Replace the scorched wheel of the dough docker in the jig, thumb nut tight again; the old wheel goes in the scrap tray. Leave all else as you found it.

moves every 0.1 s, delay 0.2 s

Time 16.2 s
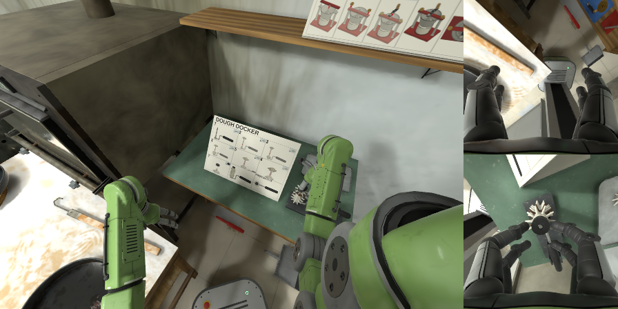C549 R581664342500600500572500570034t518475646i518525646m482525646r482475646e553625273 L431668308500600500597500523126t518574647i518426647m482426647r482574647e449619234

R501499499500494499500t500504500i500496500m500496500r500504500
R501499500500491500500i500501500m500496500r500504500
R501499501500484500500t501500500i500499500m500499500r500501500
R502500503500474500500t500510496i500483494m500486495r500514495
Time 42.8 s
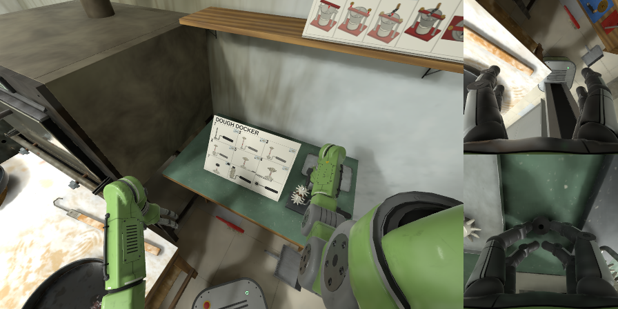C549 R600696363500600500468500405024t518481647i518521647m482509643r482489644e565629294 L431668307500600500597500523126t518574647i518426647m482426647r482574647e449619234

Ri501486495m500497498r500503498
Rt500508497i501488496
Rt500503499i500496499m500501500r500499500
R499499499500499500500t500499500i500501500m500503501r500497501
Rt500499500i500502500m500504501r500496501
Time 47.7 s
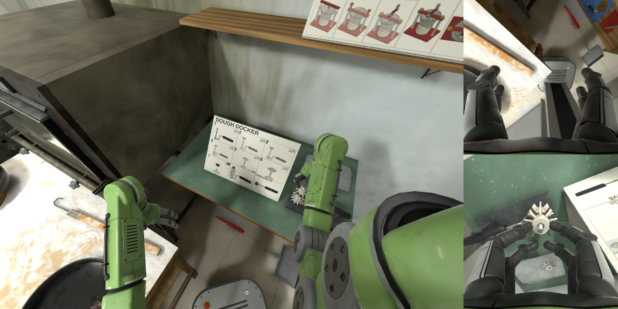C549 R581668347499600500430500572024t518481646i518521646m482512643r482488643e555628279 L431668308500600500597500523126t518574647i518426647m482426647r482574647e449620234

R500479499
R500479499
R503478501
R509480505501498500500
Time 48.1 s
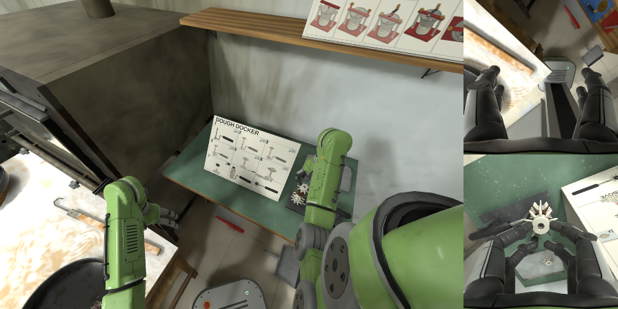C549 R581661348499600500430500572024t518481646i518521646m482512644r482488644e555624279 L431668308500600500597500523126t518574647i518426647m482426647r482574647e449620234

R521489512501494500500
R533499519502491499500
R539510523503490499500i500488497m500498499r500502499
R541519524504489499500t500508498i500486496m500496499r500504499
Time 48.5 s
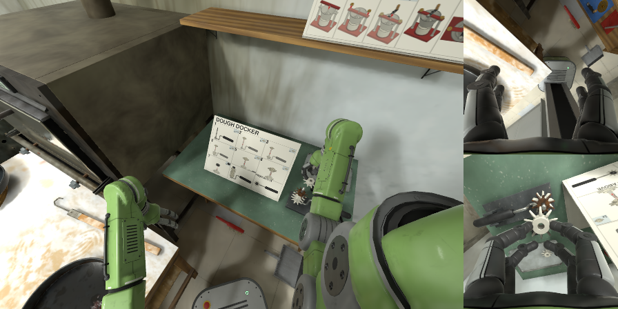C549 R588655352500600501426499567024t518481646i518521646m482512644r482488644e558619284 L431668308500600500597500523126t518574647i518426647m482426647r482574647e450620234

R541524523505489498500t500510497i500484495m500495498r500506498
R540527522505488497500t500511496i500483494m500494498r500506498
R539528522505488497500t500513495i500481492m500494497r500506497
R539528523505489497500t500513495i500479492m500494497r500506497
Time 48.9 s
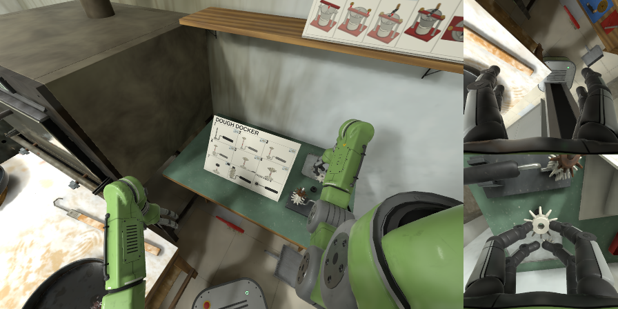C549 R605664362500600505416497554023t518482647i518521647m482508643r482492643e567621293 L431668307500600500597500523126t518574647i518426647m482426647r482574647e449620234

R540528523505489497500i500480492r500505498
R539528523505489497500
R535529521505490497500
R529529517504492497500
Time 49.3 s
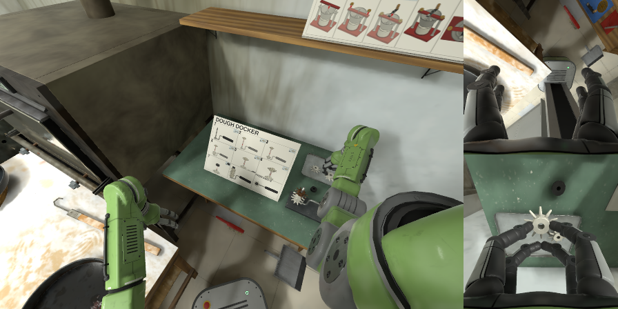C549 R623676373502599510408498539023t518482646i518521647m482506642r482494642e577619301 L431668308500600500597500523126t518574647i518426647m482426647r482574647e449620234

R518526510503494497500
R509522504
R502517500
R499511499502500499500
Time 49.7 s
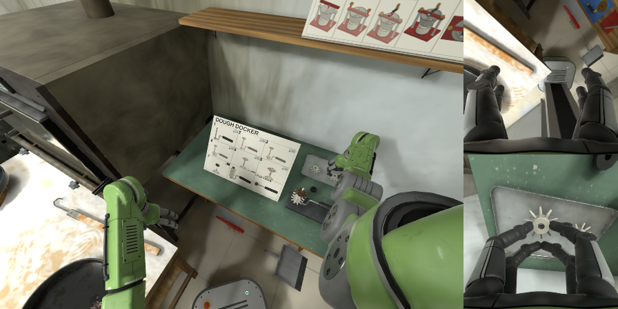C549 R633689379503599513404499528023t518482646i518521647m482506642r482494642e586610309 L430668307500600500597500523126t518574647i518426647m482426647r482574647e449620233

R499506499t500510497i500483494m500499500r500501500
Rt500506498i500489496m500504502r500496502
Rt500504499i500491497m500506502r500494502
Rt500505498
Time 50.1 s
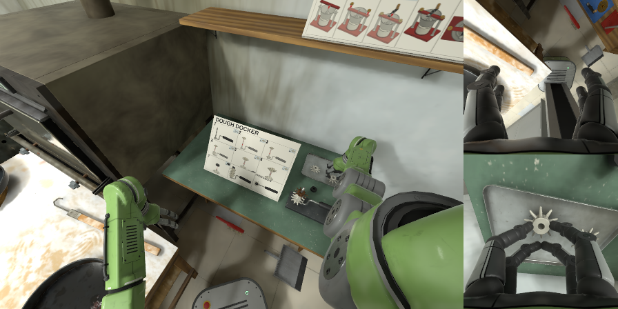C549 R634693380504599515404499528023t518482646i518521647m482507642r482493642e588609311 L431668307500600500597500523126t518574647i518426647m482426647r482574647e449620234

Rt500504498i500492497m500501500r500499500
Rt500502499i500497499m500498499r500502499
R499500499500499500500t500499500i500501500
Rm500499500r500501500
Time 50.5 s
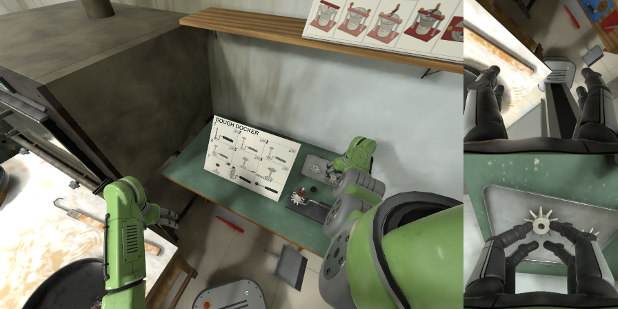C549 R634693380504599515404499528023t518481646i518521646m482511644r482489644e588609311 L431668308500600500597500523126t518574647i518426647m482426647r482574647e449620234

Rt500498500i500502500m500501500r500499500
R499499498t500497500i500503500m500503500r500497500
R499497498t500494500i500507500m500509501r500491501
R498486498t500487500i500513500m500517502r500483502
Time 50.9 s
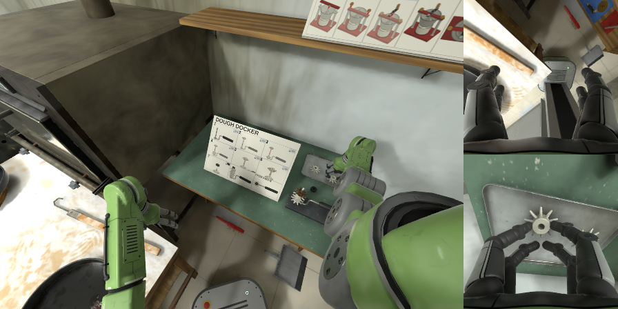C549 R634693380503599515404499527026t518480646i518522646m482510643r482490643e588608311 L431668307500600500597500523126t518574647i518426647m482426647r482574647e449620234

R495474496500502500500t500484500i500518500m500522503r500478503
R483469489499506501500t500483500i500517500m500523502r500477502
R471468482498509502500t500484500i500517500m500522501r500478501
R464469478497510502500t500484500i500516500m500521500r500479500
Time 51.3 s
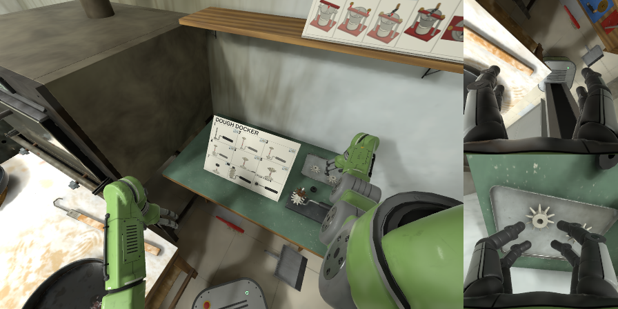C549 R632686378504599514404499529056t518465646i518537647m482529646r482471646e585612308 L431668307500600500597500523126t518574647i518426647m482426647r482574647e449620234

R461470477497510503500m500515500r500485500
R461471476496511503500t500494500i500505500
R462472476496511503500
R462472477496511503500
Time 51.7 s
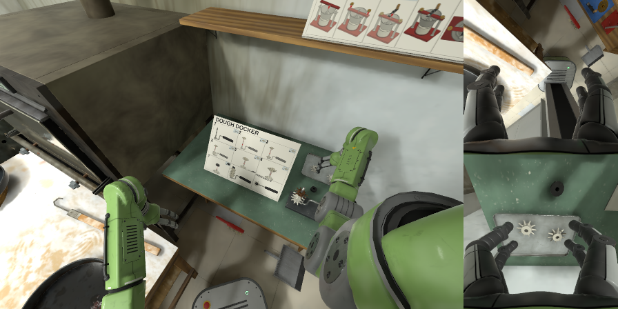C549 R617673369503599511410498543091t518447646i518554647m482552646r482448646e575621299 L431668308500600500597500523126t518574647i518426647m482426647r482574647e449620234

R461473477495511503500r500499500
R459477475495512502500
R458483474496512502500
R459490475496511502500
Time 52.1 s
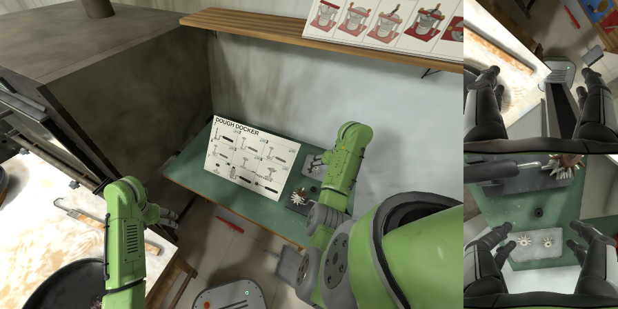C549 R601662359502600506419498558092t518446646i518555647m482554646r482446646e566623292 L431668308500600500597500523126t518574647i518426647m482426647r482574647e449620234

R462496477496509502500
R471499483496507502500
R482500489497505502500
R492501494
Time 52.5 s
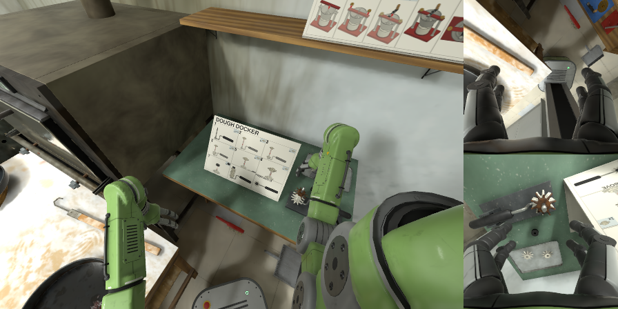C549 R584658349501600502428499570092t518446646i518555647m482554646r482446646e558623283 L431668308500600500597500523126t518574647i518426647m482426647r482574647e449620234

Re496481492
hold
hold
R499508499t500503500i500498500m500497500r500503500
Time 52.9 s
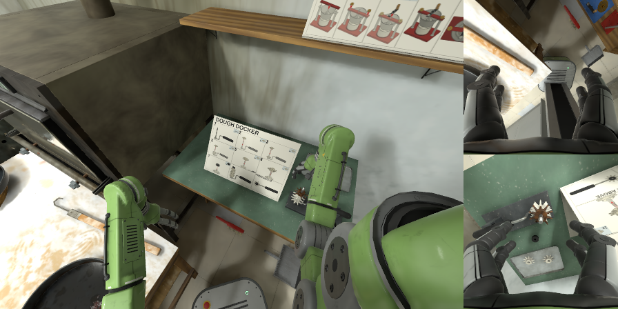C549 R581658348499600500431500572092t518446646i518555647m482554646r482446646e556623280 L431668308500600500597500523126t518574647i518426647m482426647r482574647e449620234

R499516499t500509500i500492500m500491500r500509500e498510497
R499520499t500512500i500488500m500487500r500512500e498508494
R500520499501500499500i500488500m500487500r500512500e498507494
R500518499t500505500i500488500m500488500r500512500
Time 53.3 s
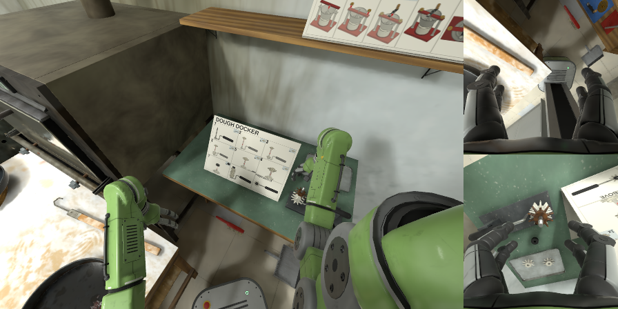C549 R581663348499600499431500572082t518452646i518550647m482548646r482451646e556625280 L431668308500600500597500523126t518574647i518426647m482426647r482574647e449619234

R499516499t500503500i500488500m500488500r500512500
R499511499t500504500i500488500m500488500r500512500
R500508499t500509500i500488500m500488500r500512500
Rt500512500i500488500m500488500r500512500
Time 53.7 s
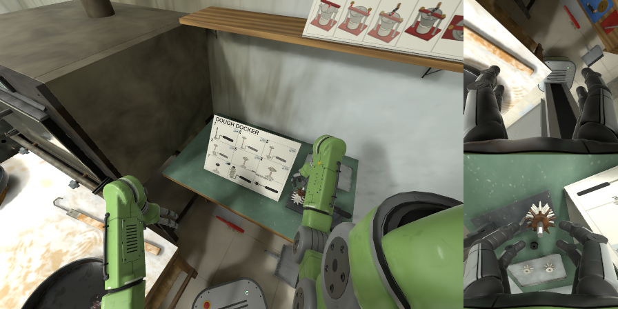C549 R581670348500600500431500572060t518460646i518535647m482533646r482466647e555628278 L431668308500600500597500523126t518574647i518426647m482426647r482574647e449619234

Rt500512500i500488500m500489500r500512500
Rt500512500i500494500m500495500r500505500
Rt500512500i500494500m500496500r500505500
Rt500502500i500494499m500495499r500505499
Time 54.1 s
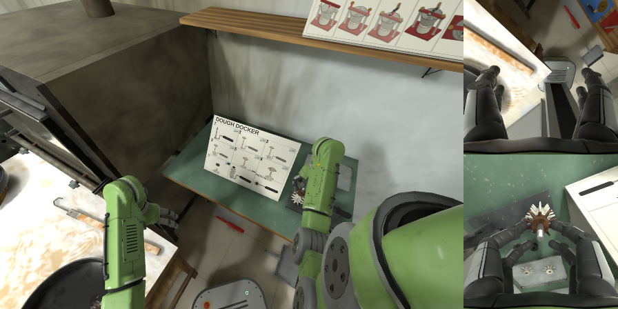C549 R581672348500600500431500572033t518473646i518522647m482520647r482480647e555629278 L431668308500600500597500523126t518574647i518426647m482426647r482574647e449619234

Rt500504498i500486496m500488496r500512496
Rt500509496i500481493m500483494r500517494
R500499499t500511496i500481493m500485494r500515494
R500492499t500511496i500480492m500489496r500511496
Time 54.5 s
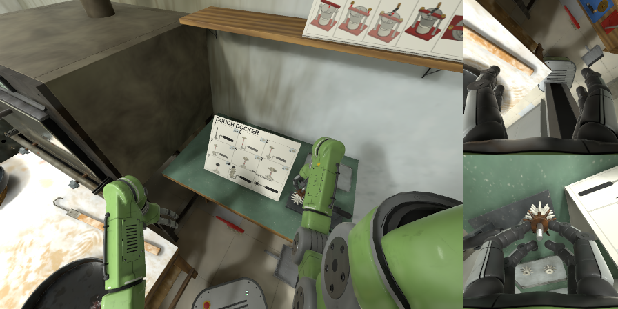C549 R581672348500600500431500572024t518479646i518519647m482511644r482488644e555629278 L431668308500600500597500523126t518574647i518426647m482426647r482574647e449619234

R500484498t500511496
R500480498t500514495i500478491m500490496r500510496
R500481498m500489495
R501480499e501484502 Le500501501
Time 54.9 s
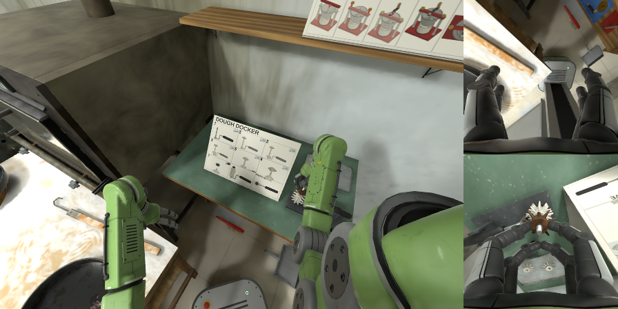C549 R581668348500600501431500572023t518479646i518518647m482506643r482494643e555627278 L431668308500600500597500523126t518574647i518426647m482426647r482574647e449619234

R501480499
R500480499
R502482500
R513485506499501501500
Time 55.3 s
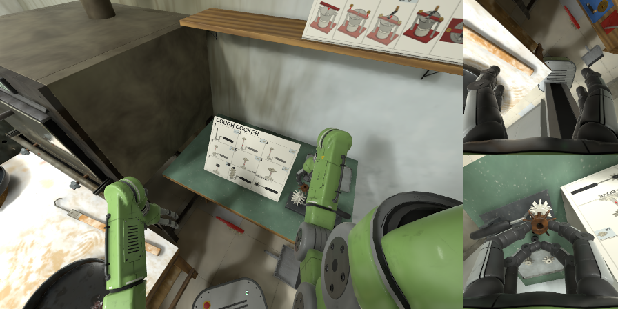C549 R581661348500600500431500572022t518480646i518518647m482505643r482494643e555623279 L431669308500600500597500523126t518574647i518426647m482426647r482574647e449621234

R525490512499503501500
R534499517499505500500
R538508519500506500500
R540517520500506500500
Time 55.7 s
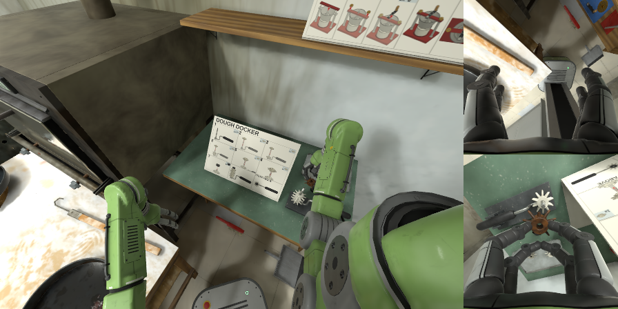C549 R589655352499600499433500574022t518480646i518518647m482505643r482494643e559617284 L431669308500600500597500523126t518574647i518426647m482426647r482574647e449621235

R540523519500507500500
R539526519500507500500
R538526518500507500500
R538526519501507499500
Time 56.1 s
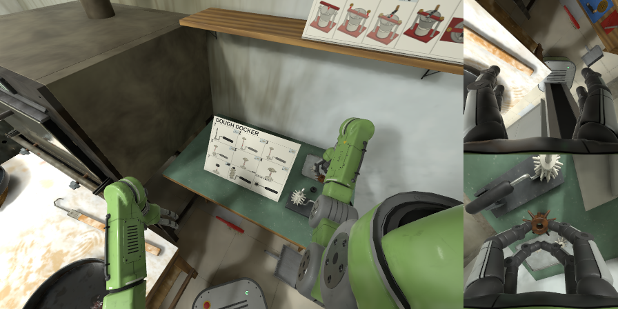C549 R606664360498600497440501580022t518480646i518518647m482505643r482494643e568618295 L431669308500600500597500523126t518574647i518426647m482426647r482574647e449621234

R538527519501507499500
R536525518501506499500
R533522516501506499500
R524516512501505499500t500512496i500477490r500511495
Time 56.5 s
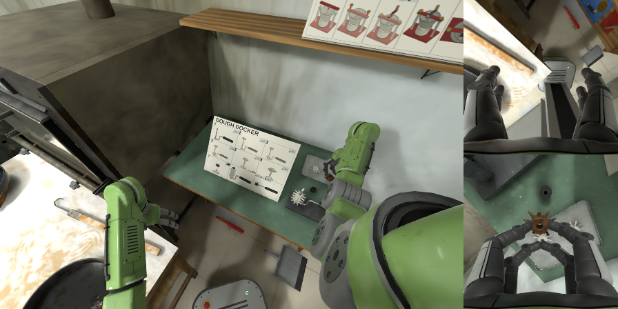C549 R623676369496600495449502586022t518480646i518518647m482505643r482494643e580614306 L431669307500600500597500523126t518574647i518426647m482426647r482574647e449621234

R515510508501503499500e516468518
R507504503e509481510
Re502496503
R499499499
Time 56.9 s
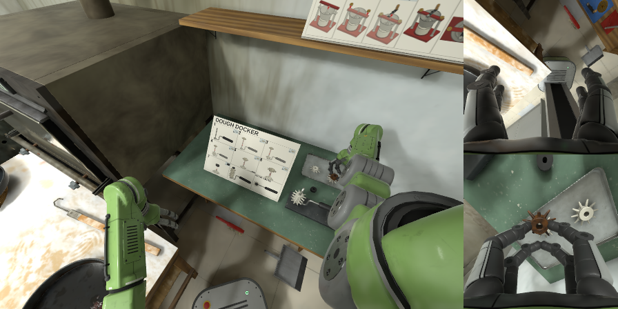C549 R632682373496600495454503589022t518480646i518518647m482505643r482494643e590600315 L430669307500600500597500523126t518574647i518426647m482426647r482574647e449621233

Ri500478491m500491496r500510496
B500500501
Rt500511497r500509496 B502498508
B505495520
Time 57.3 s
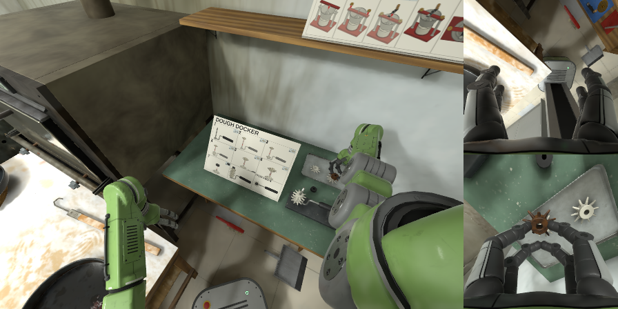C549 R632682374497600496454502589022t518480646i518518647m482506643r482494643e591598316 L431669307500600500597500523126t518574647i518426647m482426647r482574647e449621234

Rt500510497i500480492m500492496r500508496 B509491534
Rt500510497i500482493m500493497r500506497 B513488547
Rt500509497i500484494m500495498r500505498 B517485558
Rt500508497i500485494m500496498r500504498 B519483566
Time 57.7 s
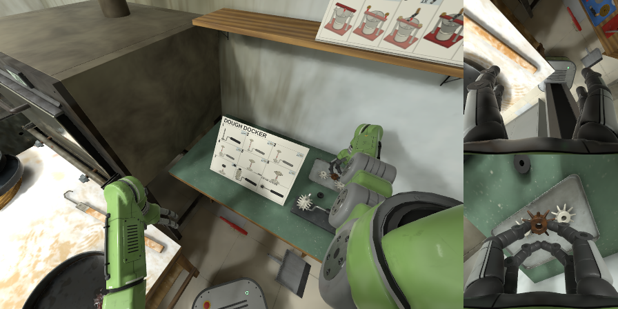C549 R632682374497600496454502589023t518479646i518517647m482506643r482494644e592598315 L431668308500600500597500523126t518574647i518426647m482426647r482574647e449621236

Rt500508498i500486495m500496499 B520482571
Rt500507498m500497499r500503499 B520483573
Rt500509497i500485494m500495498r500504498 B520483571
Rt500508497m500496498 B518484567
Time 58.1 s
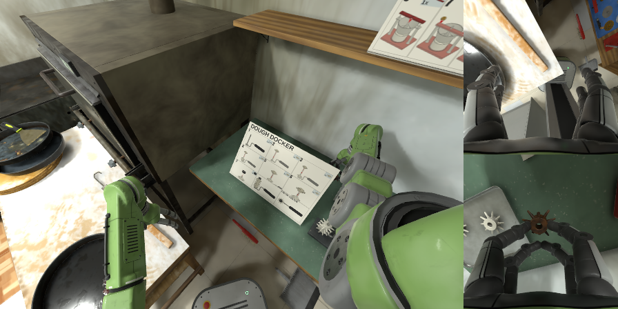C549 R632682374497600496454502589023t518478647i518517647m482506644r482494644e592598312 L430669307500600500597500523126t518574647i518426647m482426647r482574647e448621234

Rt500508498i500486495 B516486559
B513488548
Rt500510497i500485494m500495498r500505498 B510490537
Rt500509497 B506494523
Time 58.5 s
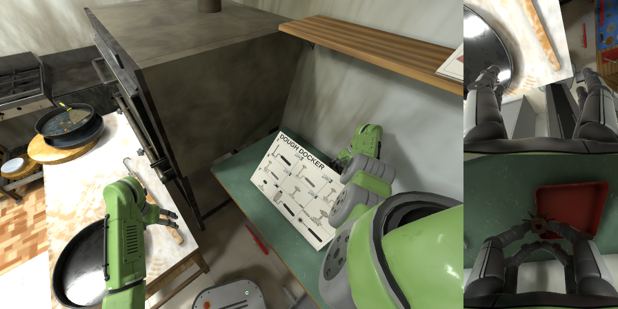C549 R632682373497600495454503589023t518478647i518517647m482506644r482494644e591599313 L430669307500600500597500523126t518574647i518426647m482426647r482574647e448620233

Rt500508497i500486494m500496498r500504498
Rt500507498i500487495m500497499r500503499
R498497496501500500500
Rt500510497i500485494m500495498r500504498
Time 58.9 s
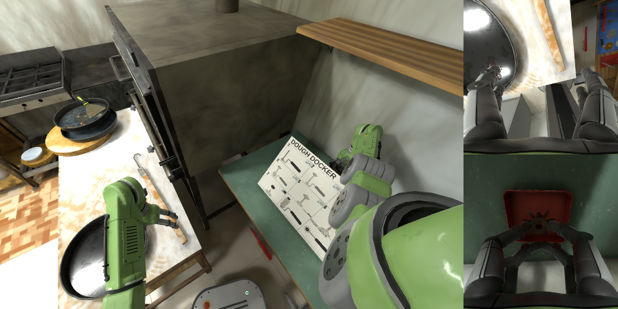C550 R632682373497600495454503589023t518478646i518517647m482506644r482494644e590599315 L430669307500600500597500523126t518574647i518426647m482426647r482574647e449620232

Rr500505498
Rt500508498m500496498
Ri500486494r500504498
hold
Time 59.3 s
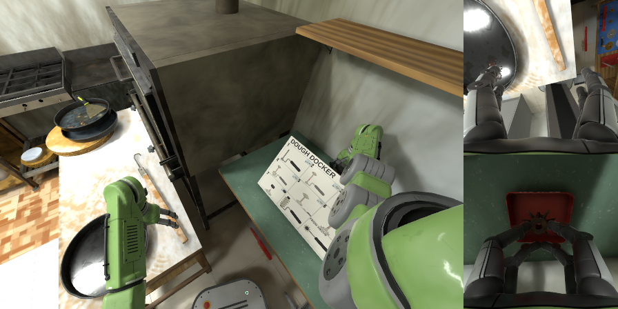C549 R632682374497600496454502589023t518478647i518517647m482506644r482493644e590599316 L431669308500600500597500523126t518574647i518426647m482426647r482574647e449621234

Ri500487496m500497499r500503499
Rt500507498i500488496
R499500498m500498499r500502499
R502506498502502499500i500489496r500502499
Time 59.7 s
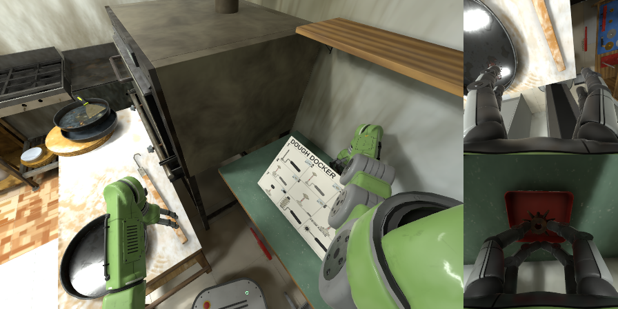C549 R632682374497600496454502589023t518478647i518517647m482506644r482493644e590599315 L431669307500600500597500523126t518574647i518426647m482426647r482574647e449620234

R505512498504503498500t500506498i500490496m500499499r500501499
R503515497504502498500t500505498m500499500
R501513498503501497500m500499500r500501500
R499513498503501498500t500509497i500488495m500497499r500503499
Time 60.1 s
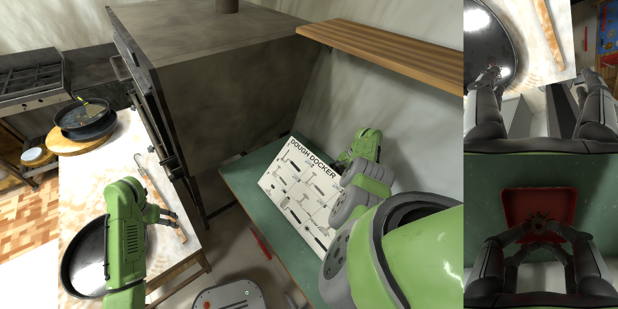C549 R634686373498600499456500590023t518478647i518517647m482507644r482493644e590601315 L431669307500600500597500523126t518574647i518426647m482426647r482574647e449621234

R498512499503500498500t500513496i500483493m500492496r500508496
R499511498502500498500t500514495i500481492m500490495r500510495
R499508498502500499500
R499503499t500512496m500492496
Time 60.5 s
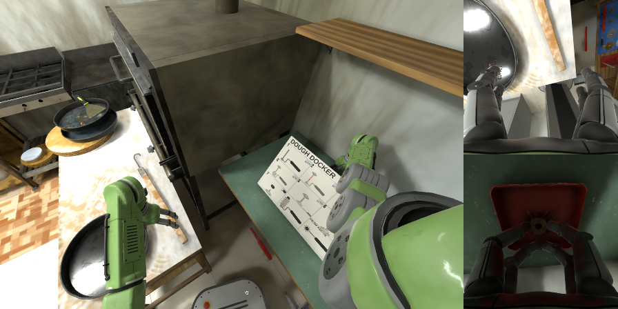C549 R634692374502600503457498590023t518478646i518517647m482506643r482494643e589605313 L431669307500600500597500523126t518574647i518426647m482426647r482574647e449620234

Rt500511497r500508497
hold
hold
Rt500508498i500486495m500494498r500506498
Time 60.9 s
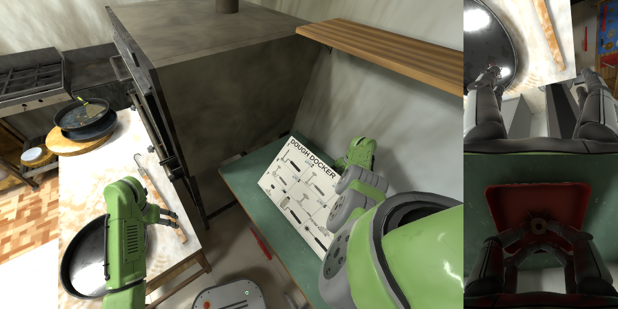C549 R634694374502600504457497590022t518479646i518517647m482506643r482494643e589606312 L431669307500600500597500523126t518574647i518426647m482426647r482574647e449621234

R499499499500499499500t500502499i500496499m500498499r500502499
Rt500499500i500501500m500501500r500499500
R499499498500500500500t500499500i500502500m500501500
Rt500498500i500502500m500502500r500498500
R499497498t500497500i500503500m500502500r500497500
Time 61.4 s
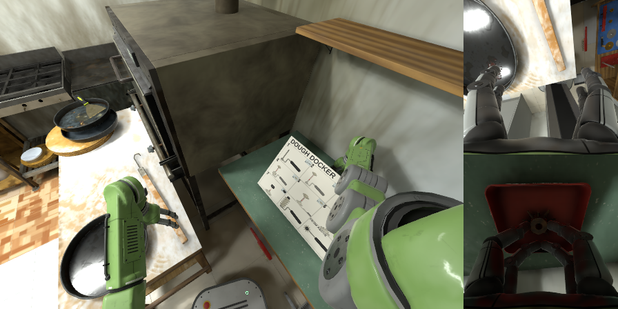C549 R634694374503600504456497590024t518478646i518518647m482507644r482493644e589607312 L431669307500600500597500523126t518574647i518426647m482426647r482574647e449621234

R499490499499500501500t500493500i500508500m500509501r500490501
R500482499498500502500t500488500i500513499m500520502r500480502
R499477499497500502500i500512499m500521502r500480502
R499476498496500502500t500495500m500516501r500485501
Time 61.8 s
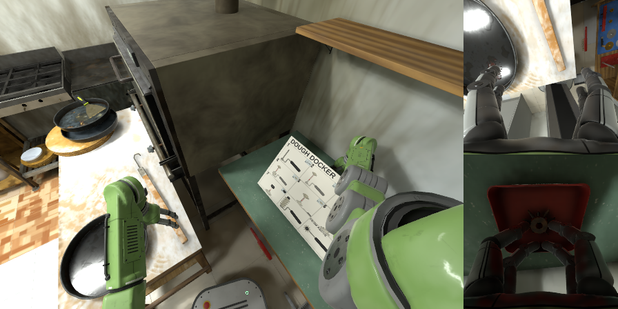C549 R634692374502600503456498590032t518474646i518522647m482510644r482489644e589606312 L431669307500600500597500523126t518574647i518426647m482426647r482574647e449620234

R499480498497500502500t500501500i500503500m500509501r500492501
R499486498498501502500
R499492498
Rr500499500
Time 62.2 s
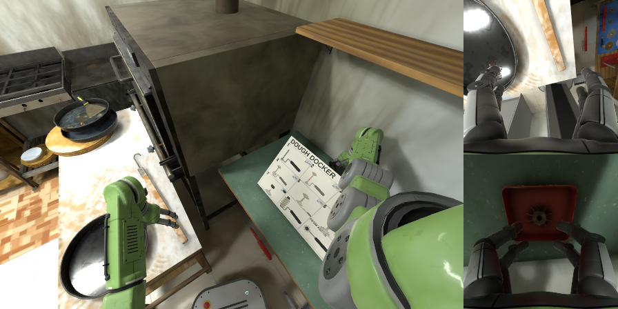C549 R634684374499600499456500590052t518465646i518533646m482531646r482469646e590602314 L431669307500600500597500523126t518574647i518426647m482426647r482574647e449621234

hold
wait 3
R498498498
hold
hold
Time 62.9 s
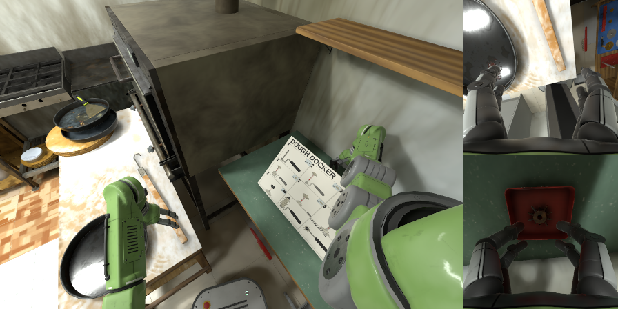C549 R634682373497600498457501590050t518467646i518533647m482532647r482467647e591600315 L431669307500600500597500523126t518574647i518426647m482426647r482574647e449620234

hold
B500500499
B498502492
B494506480
B491510465
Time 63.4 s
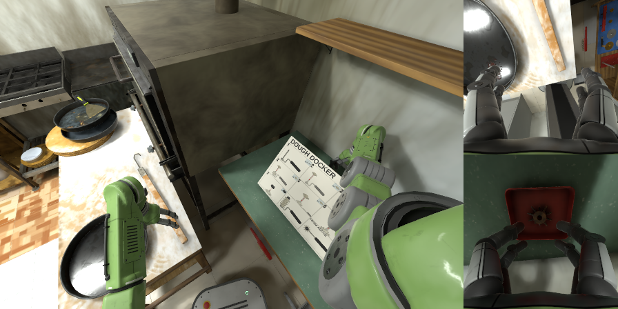C549 R634682373497600498457501590050t518467646i518533647m482532647r482467647e590601314 L431669307500600500597500523126t518574647i518426647m482426647r482574647e449620234

B488513452
B485516442
B482519434
B481520429
